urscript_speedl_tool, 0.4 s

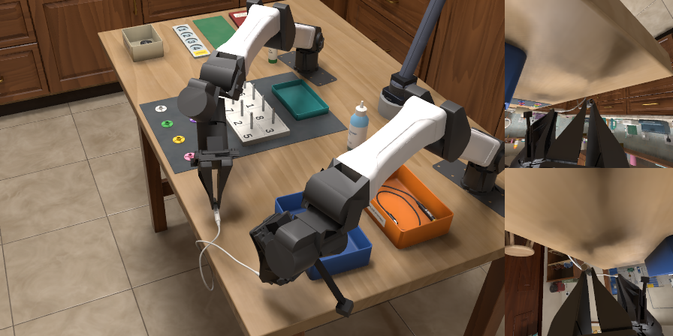R -67 768 841, 8 66 -74, 99 4 15, 9. L 29 769 659, -59 69 43, -63 -6 -77, 8. Camera 809, 0 63 78, 100 -1 0

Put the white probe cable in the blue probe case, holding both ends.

speedl(in_tool([-0.147, -0.001, -0.128, 0.03, -0.28, -0.10]), a=5) # right
rq_move(255) # right
speedl(in_tool([-0.147, 0.002, -0.139, -0.23, -0.06, 0.10]), a=5) # left
rq_move(255) # left
